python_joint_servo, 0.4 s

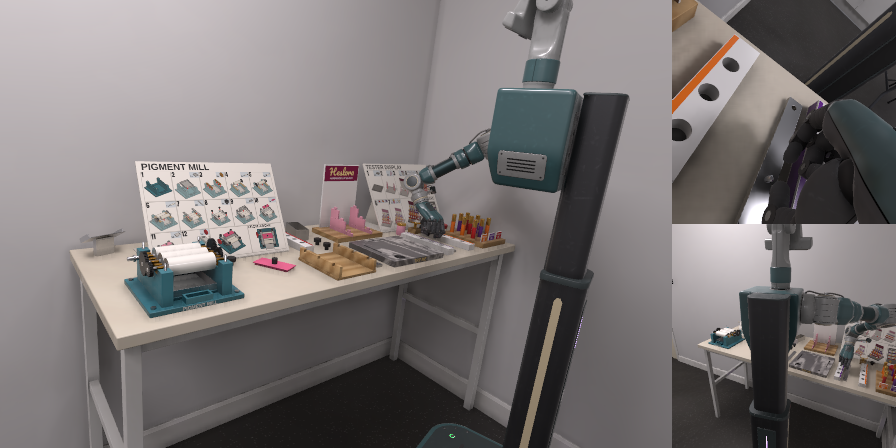R joints 76 57 -112 78 110 -87 -149, 400 -348 825, -1 -1 -100, -97 25 1, 9, tips 18 30 106, 18 64 108, 6 43 74, -10 40 66, -21 39 60. Torso joints 758. Base. Camera -183 1104 1213, 56 -79 -24, -80 -60 9
arm.servo_j([1.327, 0.993, -1.954, 1.363, 1.924, -1.517, -2.605])
arm.gripper.move(0.009)
arm.move_thumb(0.018, 0.030, 0.106)
arm.move_index(0.018, 0.064, 0.108)
arm.move_middle(0.006, 0.043, 0.074)
arm.move_ring(-0.010, 0.040, 0.066)
arm.move_little(-0.021, 0.039, 0.060)
torso.move(0.758)
base.move(0.000, 0.000, 0.000)

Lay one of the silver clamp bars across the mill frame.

arm.servo_j([1.316, 0.962, -2.002, 1.322, 1.945, -1.470, -2.634])
arm.move_thumb(0.018, 0.030, 0.107)
arm.move_index(0.017, 0.064, 0.108)
arm.move_middle(0.006, 0.043, 0.073)
torso.move(0.756)
